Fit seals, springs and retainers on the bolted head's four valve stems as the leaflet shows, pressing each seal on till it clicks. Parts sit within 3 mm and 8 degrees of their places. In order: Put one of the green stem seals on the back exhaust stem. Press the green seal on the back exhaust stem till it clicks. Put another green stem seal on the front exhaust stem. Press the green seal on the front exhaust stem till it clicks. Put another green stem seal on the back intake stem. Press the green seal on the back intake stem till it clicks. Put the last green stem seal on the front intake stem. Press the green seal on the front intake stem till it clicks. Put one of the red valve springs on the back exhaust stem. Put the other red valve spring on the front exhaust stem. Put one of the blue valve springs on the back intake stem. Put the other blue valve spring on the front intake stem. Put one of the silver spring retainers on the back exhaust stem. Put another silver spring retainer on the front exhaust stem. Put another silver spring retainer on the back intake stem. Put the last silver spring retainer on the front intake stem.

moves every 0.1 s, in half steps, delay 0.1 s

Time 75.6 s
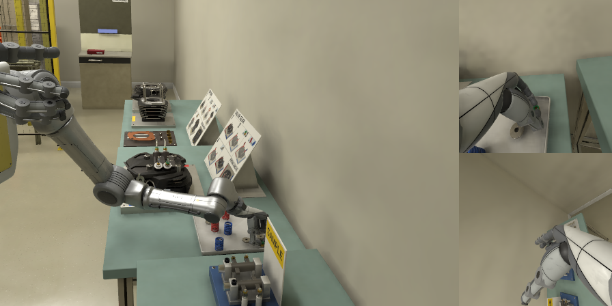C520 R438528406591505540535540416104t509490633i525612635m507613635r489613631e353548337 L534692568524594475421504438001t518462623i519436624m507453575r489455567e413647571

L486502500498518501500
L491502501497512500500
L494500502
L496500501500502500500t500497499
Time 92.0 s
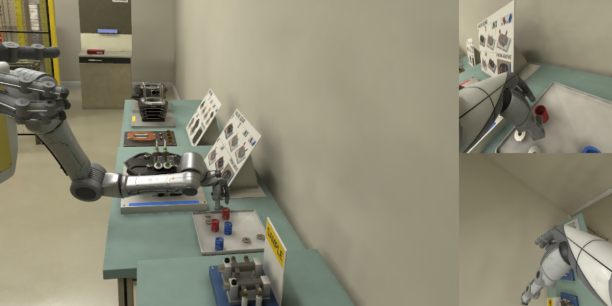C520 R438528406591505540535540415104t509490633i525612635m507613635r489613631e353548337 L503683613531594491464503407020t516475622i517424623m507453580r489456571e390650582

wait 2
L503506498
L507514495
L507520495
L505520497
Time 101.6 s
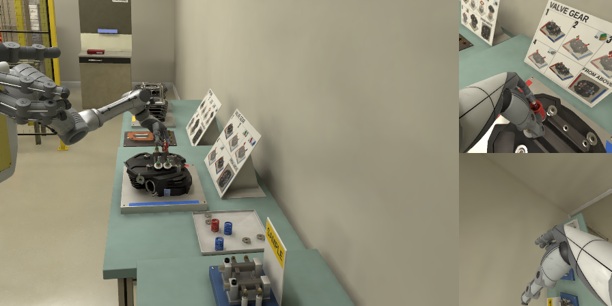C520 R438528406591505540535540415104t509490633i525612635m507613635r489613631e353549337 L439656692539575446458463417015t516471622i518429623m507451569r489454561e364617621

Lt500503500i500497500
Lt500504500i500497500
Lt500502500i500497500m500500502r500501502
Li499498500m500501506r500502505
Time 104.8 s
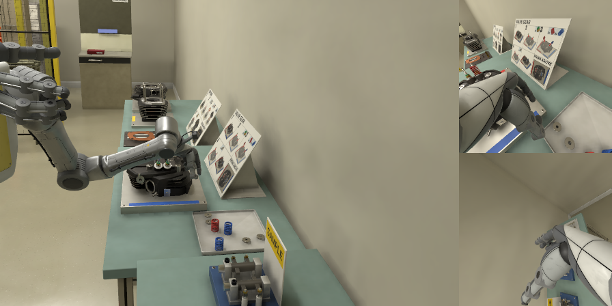C520 R438528406591505540535540415104t509490633i525612635m507613635r489613631e353549337 L479659618536593488486492401020t516474622i517425623m507453580r489456571e376647592

L545548404512492506500
L544552407512492506500
L540560415511492505500e542518445
L534562427507494503500
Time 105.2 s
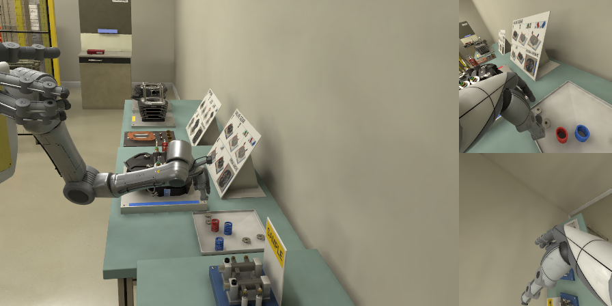C520 R438528406591505540535540415104t509490633i525612635m507613635r489613631e353548337 L489669599532595498492500400020t516474622i517425623m507453580r489456571e386652580

L523560449504496502500
L511550470
L504534488
L499520498
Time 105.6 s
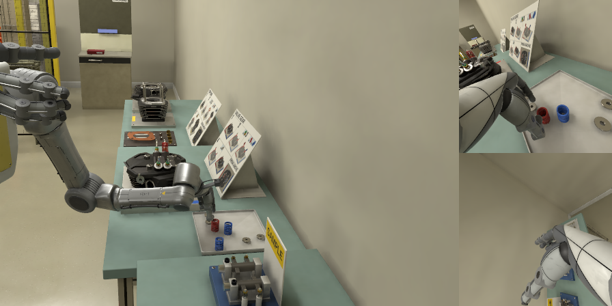C520 R438528405591505540535540415104t509490633i525612635m507613635r489613631e353548337 L493681589531595502495503400020t516474622i517425623m507453580r489456571e391655571

L498510501
hold
L497498500
hold
hold
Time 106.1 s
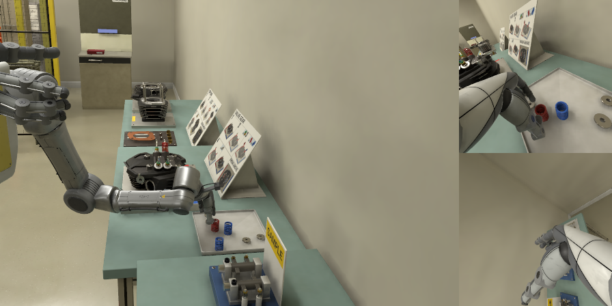C520 R438528405591505540535540415104t509490633i525612635m507613635r489613631e353548337 L493683589531595501495503400020t516474622i517425623m507453580r489456571e390655570

hold
L504506502
L508516501
L508522501
L506520501
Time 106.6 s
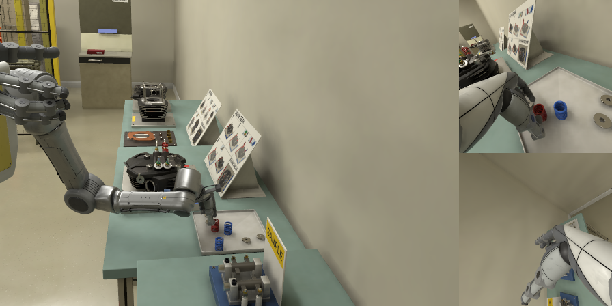C520 R438528406591505540535540415104t509490633i525612635m507613635r489613631e353548337 L494685590531595501495503400020t516474622i517425623m507453580r489456571e391655570

L503514500502500499500
L500508500e503498505
hold
L497500502
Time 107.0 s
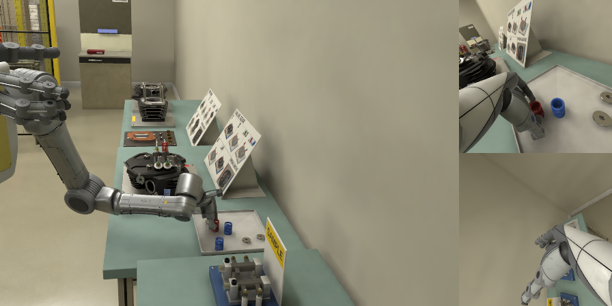C520 R438528405591505540535540416104t509490633i525612635m507613635r489613631e353548337 L495689590531595502495504400020t516474622i517425623m507453580r489456571e391655570

hold
Lt500497500i500503500
Lt501495500i501505500
hold
Lt501495500i501505500
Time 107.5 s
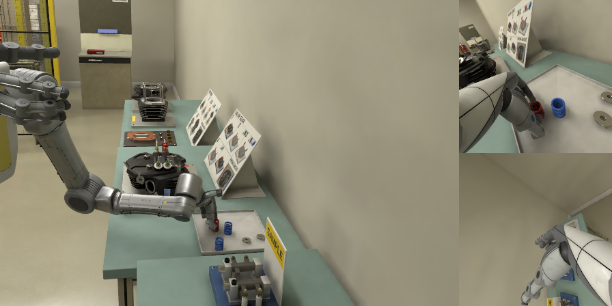C520 R438528406591505540535540415104t509490633i525612635m507613635r489613631e353548337 L495689590531595502495504400016t516472622i518427624m507453580r489456571e391655571

Lt500501500i500502500
Lt500498499i500503499m500500499
Lt500495499i500505498m500500496r500500497
hold
Lt501494499i501505498m500500496r500500497
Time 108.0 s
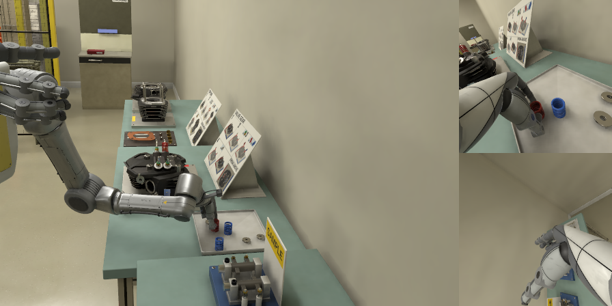C520 R438528406591505540535540415104t509490633i525612635m507613635r489613631e353548337 L495689590531595502495504400012t516470622i518430623m507453578r489456569e391655571

Lm500500497r500500497
Lm500500497r500500497
Lm500500497r500500497
Lm500500497r500499497
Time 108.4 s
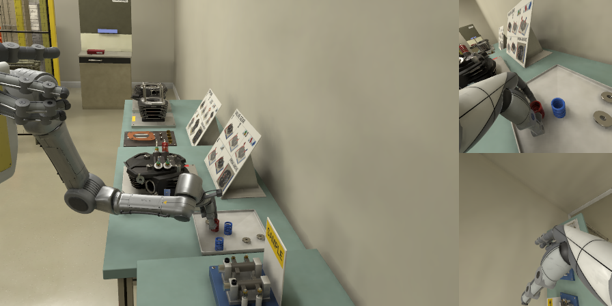C520 R438528406591505540535540415104t509490633i525612635m507613635r489613631e353548337 L495689590531595502495504400012t516469622i518430623m507453574r489456566e391655571

L498490501
L498474501m500500497r500499497
L494452509
L485434523497500500500
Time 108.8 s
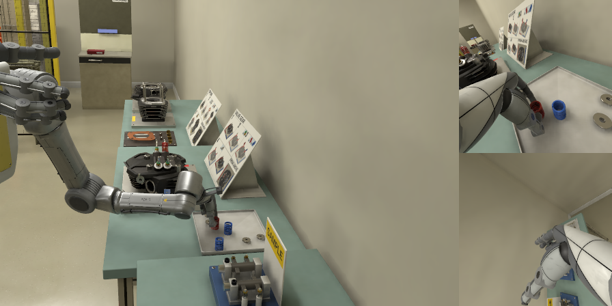C520 R438528406591505540535540415104t509490633i525612635m507613635r489613631e353548337 L495686590531595502495504400012t516469622i518430623m507453570r489455562e391655571

L472424544494500499500m500499499r500499499
L462420567492500499500e485484548
L454426580490500500500e478480555
L449432588489498498500e473478556
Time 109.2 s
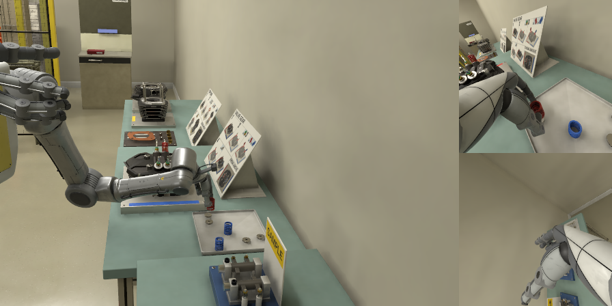C520 R438528405591505540535540416104t509490633i525612635m507613635r489613631e353548337 L489670600532595498495499400012t516469622i518430623m507452569r489454561e389653577

L448440589489498498500
L447442592489500498500
L446446593487500499500
L442448595487498499500
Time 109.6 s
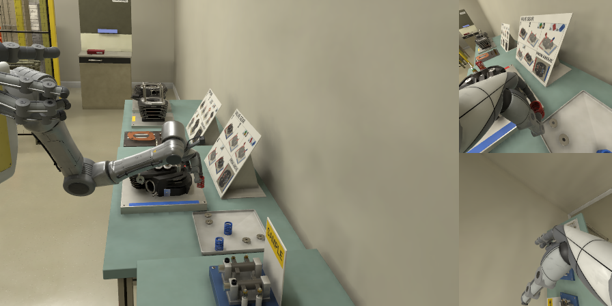C520 R438528406591505540535540416104t509490633i525612635m507613635r489613631e353549337 L479658618533594489495491401012t516469622i518430623m507452569r489454561e382649587

L442452595489498498500e468470548
L441454596489498498500e467468550
L441456596489498498500e469466546
L439458597489498498500
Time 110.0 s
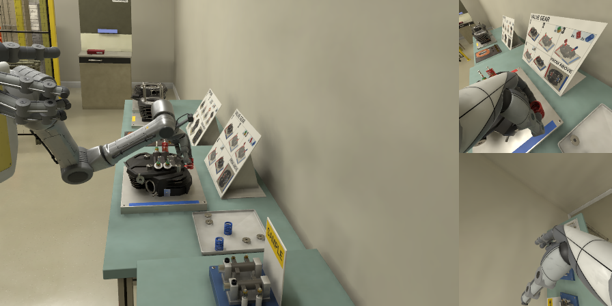C520 R438528406591505540535540416104t509490633i525612635m507613635r489613631e353549337 L467649638535592481496481402012t516469622i518430623m507452569r489454561e376643597

L441460596489500498500
L439462597488500496500
L440464599488498496500
L438468598489498498500
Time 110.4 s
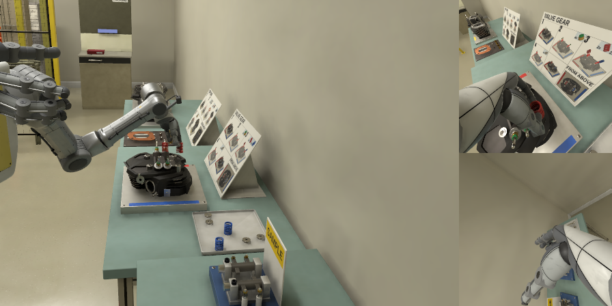C520 R438528406591505540535540416104t509490633i525612635m507613635r489613631e353549337 L456641658536589472495472404012t516469622i518430623m507452569r489454561e371636606

L438470598489498498500
L436472600489498498500
L435478598489498498500
L435482598489498498500
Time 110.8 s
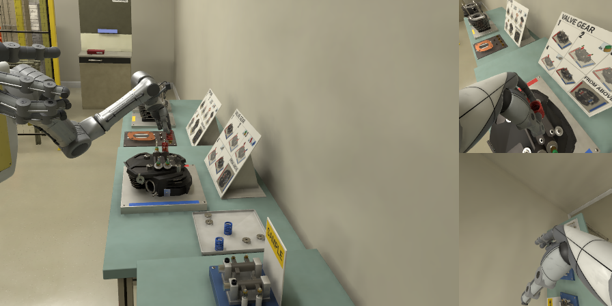C520 R438528406591505540535540416104t509490633i525612635m507613635r489613631e353549337 L443636678538585464495463407012t516469622i518430623m507452569r489454561e368626615

L436492592492498499500
L438504586494498499500
L448522562494498499500
L468536528
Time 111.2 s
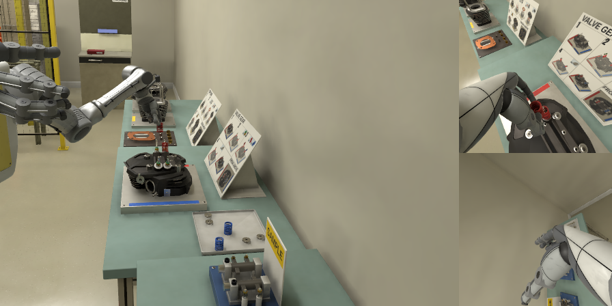C520 R438528406591505540535540416104t509490633i525612635m507613635r489613631e353549337 L431635696539582458495456410012t516469622i518430623m507452569r489454561e367615622

L484538502
L494528492
L499512491
L498504494
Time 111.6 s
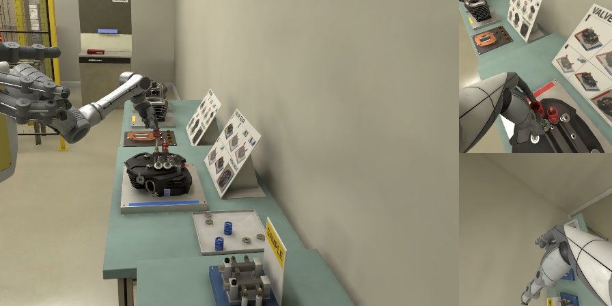C520 R438528406591505540535540415104t509490633i525612635m507613635r489613631e353549337 L429642698539581458495456411012t516469622i518430623m507452569r489454561e366615622

hold
hold
hold
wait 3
Lt500494499
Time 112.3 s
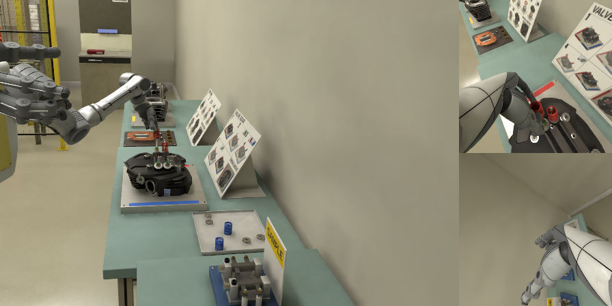C520 R438528406591505540535540415104t509490633i525612635m507613635r489613631e353549337 L429643697539582458495456410012t516469622i518430623m507452569r489454561e365616621

L497496500
hold
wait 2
L497500495t500494498
L497506492
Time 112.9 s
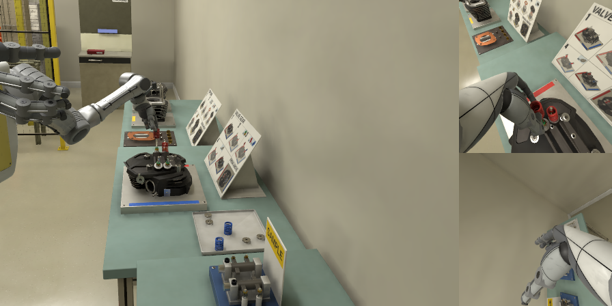C520 R438528406591505540535540415104t509490633i525612635m507613635r489613631e353549337 L429642697539582458495456410012t516469622i518430623m507452569r489454561e365616622

L499516488
L501526484
L500532480
L502532479
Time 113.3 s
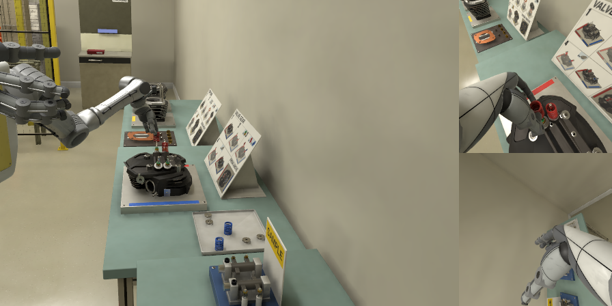C520 R438528406591505540535540415104t509490633i525612635m507613635r489613631e353549337 L429647695539582458496456410012t516469622i518430623m507452569r489454561e365619620

L500530480t500495499
L500526483t500495499
L500522486t500495499
L500518490t500495498
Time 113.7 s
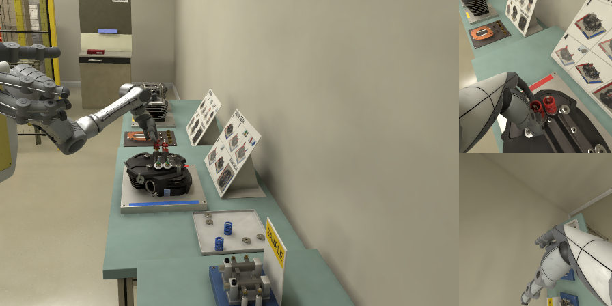C520 R438528406591505540535540415104t509490633i525612635m507613635r489613631e353549337 L430653691539582458496456410012t516469622i518430623m507452569r489454561e364624616

L499510496t500495498
L497506500t500495498
Lt500495499
Lt500495499
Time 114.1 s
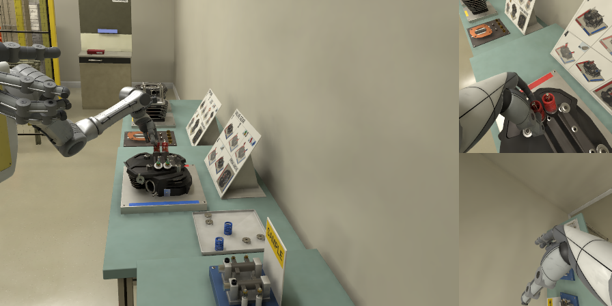C520 R438528406591505540535540415104t509490633i525612635m507613635r489613631e353549337 L430656690539582458495456410012t516469622i518430623m507452569r489454561e364625615

Lt500495499
Lt500494499
Lt500496499i501504499
L497498500t500499500i500501500
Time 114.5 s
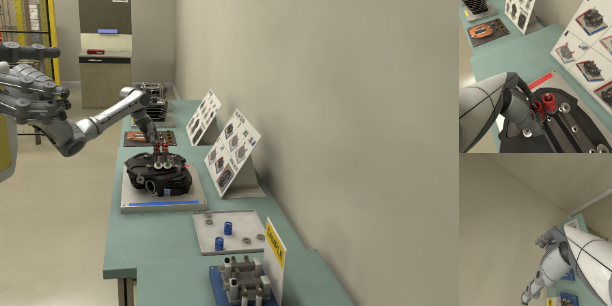C520 R438528406591505540535540415104t509490633i525612635m507613635r489613631e353549337 L430656690539582458495456410012t516469622i518430623m507452569r489454561e364625615

Lt500501500i500499500
hold
Lt500501500
Lt500501500i500499500
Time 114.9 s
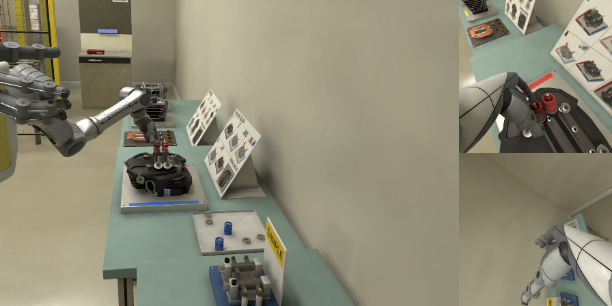C520 R438528406591505540535540415104t509490633i525612635m507613635r489613631e353549337 L430656690539582458495456410014t516471622i518428624m507452569r489454561e364625615

Lt499503500i499497500
Lt499504500
Lt500502500i500497500m500500502r500501502
Lt500501500m500501505r500502505
Li500499500m500501508r500501506
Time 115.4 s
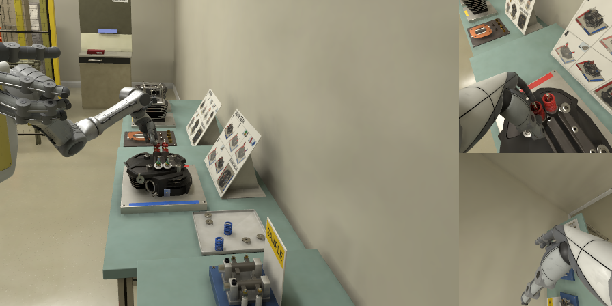C520 R438528406591505540535540415104t509490633i525612635m507613635r489613631e353549337 L430656691539582458495456410020t516474622i517425624m507452569r489454561e364625615

Lm500501507r500501506
Lm500500505r500501505
Lm500500503r500501504
hold
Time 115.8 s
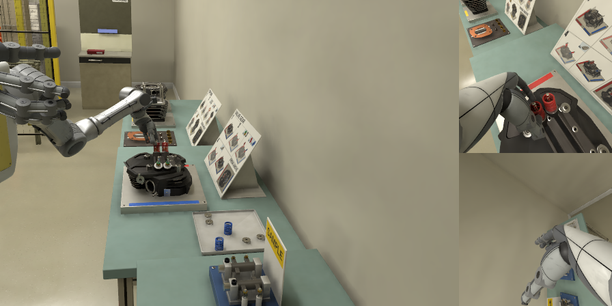C520 R438528406591505540535540415104t509490633i525612635m507613635r489613631e353549337 L430656690539582458495456410019t516474622i517424624m507453578r489456569e364625615

L497496500m499500501
L495484506
L495470513m500500501
L495452521
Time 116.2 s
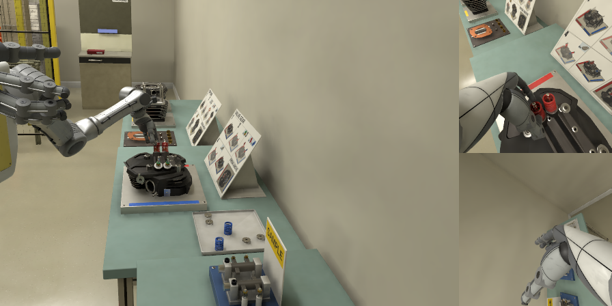C520 R438528406591505540535540415104t509490633i525612635m507613635r489613631e353549337 L430655691539582458495456410019t516474622i517424624m506453579r489457571e364625615

L498438518e501462529
L510438493503502500500
L525446460504504499500
L539462428507508500500
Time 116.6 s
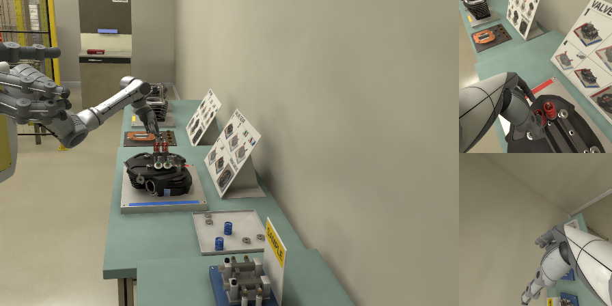C520 R438528406591505540535540415104t509490633i525612635m507613635r489613631e353549337 L431644693539582458495456410019t516474622i517424624m507453580r489457571e364619620

L548476409509510499500
L554490400509512499500
L553498398509512499500
L552504397509512499500
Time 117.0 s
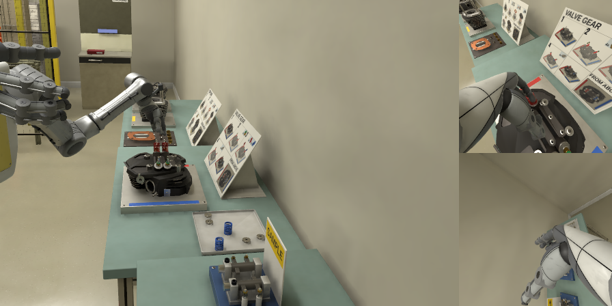C520 R438528406591505540535540415104t509490633i525612635m507613635r489613631e353549337 L440639677537585462490463408019t516474622i517424624m507453580r489457571e364626614

L549506396509512499500
L551508395509512499500
L551510395509512499500
L549514396509514499500
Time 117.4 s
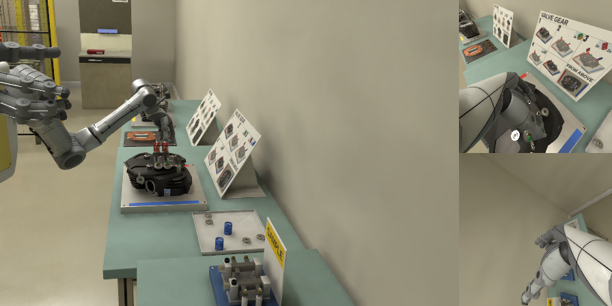C520 R438528406591505540535540415104t509490633i525612635m507613635r489613631e353549337 L451640656535587466483470406019t516474622i517424624m507453580r489457571e365635607

L547516398509512499500
L547518398509512499500
L549520399509512499500
L549520399509512499500e520524469
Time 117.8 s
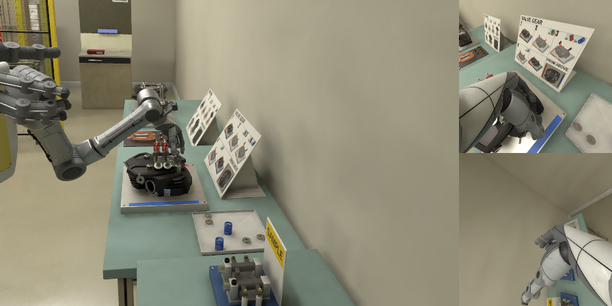C520 R438528406591505540535540415104t509490633i525612635m507613635r489613631e353549337 L461644635532590470475477406019t516474622i517424624m507453580r489457571e369642599

L547522400509512499500
L547524400509512499500
L547526400509512499500
L545528401510512497500
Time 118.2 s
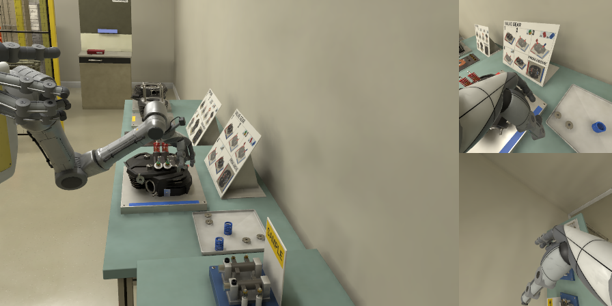C520 R438528406591505540535540415104t509490633i525612635m507613635r489613631e353549337 L471649615530592474467484407019t516474622i517424624m507453580r489457571e373647592

L545530401510512497500
L545534401509512499500e529518462
L545536404509510499500e531516464
L543540405509510499500e528516460
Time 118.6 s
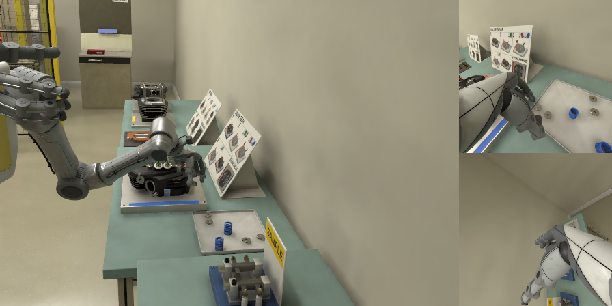C520 R438528406591505540535540415104t509490633i525612635m507613635r489613631e353549337 L481656595529593479460492409019t516474622i517424624m507453580r489457571e379651584

L543542405509512499500
L541548409512512499500
L539554411509510499500
L536560420506508498500
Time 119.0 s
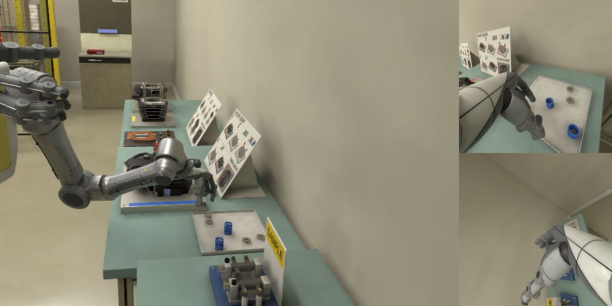C520 R438528406591505540535540415104t509490633i525612635m507613635r489613631e353548337 L490665576528595484453499412019t516474622i517424624m507453580r489457571e385655575

L531564434504506499500e513510464
L519558457503504498500e505506477
L508550477e497504485
L501534492
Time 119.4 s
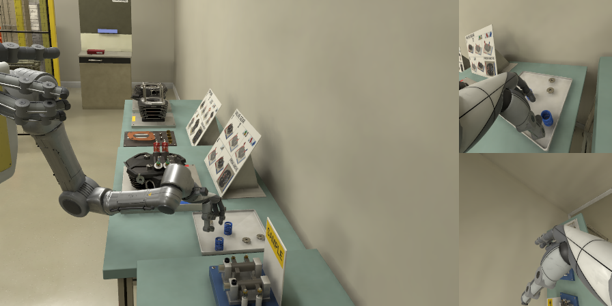C520 R438528405591505540535540415104t509490633i525612635m507613635r489613631e353548337 L497678562528595487449503414019t516474622i517424624m507453580r489457571e388657567

L499520498
L498508501
L498502501500500500500
hold
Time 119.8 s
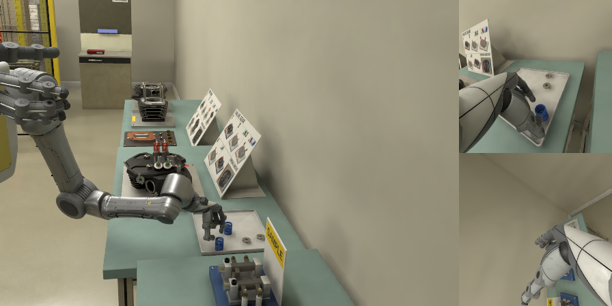C520 R437528405591505540535540415104t509490633i525612635m507613635r489613631e353548337 L497683560528595487449503414019t516474622i517424624m507453580r489457571e386657566

hold
hold
hold
L498500504
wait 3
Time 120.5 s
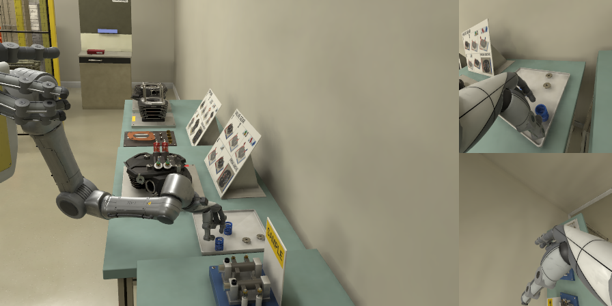C520 R438528405591505540535540416104t509490633i525612635m507613635r489613631e353548337 L497683561528595487449503414019t516474622i517424624m507453580r489457571e386657566

L504506499
L508516497
L509522496
L506520498
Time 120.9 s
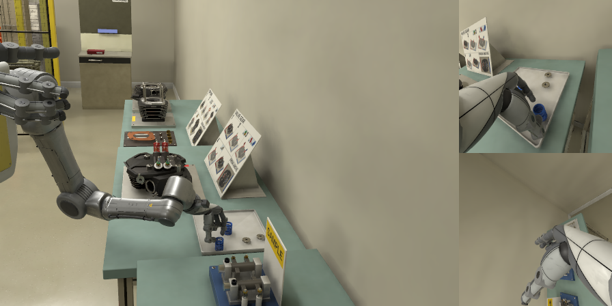C520 R438528405591505540535540415104t509490633i525612635m507613635r489613631e353548337 L499686560528595487449503414019t516474622i517424624m507453580r489457571e387657566

L502514499
L500508500
L498504501
L498500501
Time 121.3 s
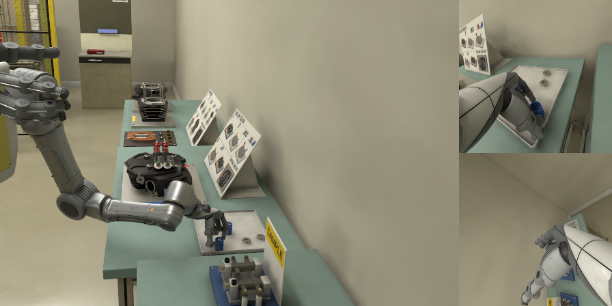C520 R438528405591505540535540416104t509490633i525612635m507613635r489613631e353548337 L499689560528595487449503414019t516474622i517424624m507453580r489457571e387658565

hold
Lt500499500i500502500
Lt501495500i501505500
hold
Lt501495500i501505500
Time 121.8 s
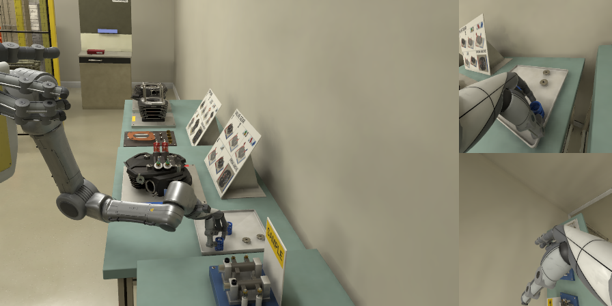C520 R438528405591505540535540416104t509490633i525612635m507613635r489613631e353548337 L499689560528595487449503414015t516472622i518428624m507453580r489457571e387658565

Lt500501500i500501500
Lt500498499i500503498m500500499
Lt500495499i500506498m500500496r500500497
Li500505498
Lt500494499m500500496r500500497
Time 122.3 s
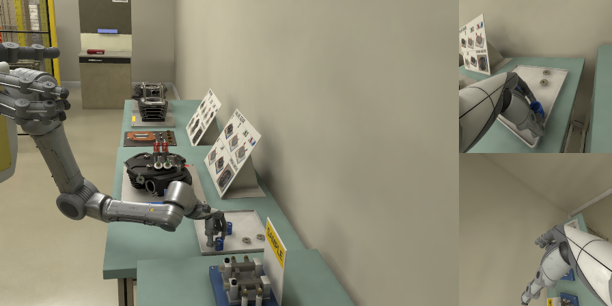C520 R438528405591505540535540415104t509490633i525612635m507613635r489613631e353548337 L499689560528595487449503414013t516470622i518430623m507453579r489457570e387658565

Lt500494499i501505499m500500497r500500497
Lt500494499m500500497r500500497
Li501505498m500500497r500500497
Lt500495499i501506498m500500497r500499497
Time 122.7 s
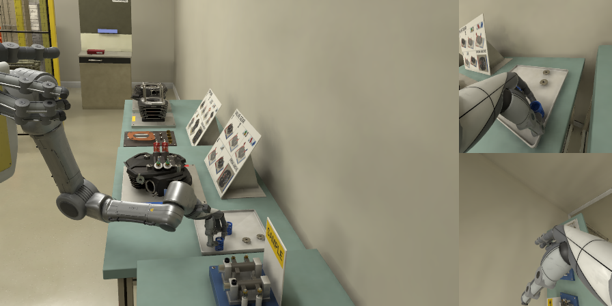C520 R438528405591505540535540416104t509490633i525612635m507613635r489613631e353548337 L499689560528595487449503414012t516469622i518430624m507453574r489457566e387658565

L498496501
L498484501t500495498m500500497r500499498
L497468502
L491448511503500500500t500495498m500499498r500499498e509494513
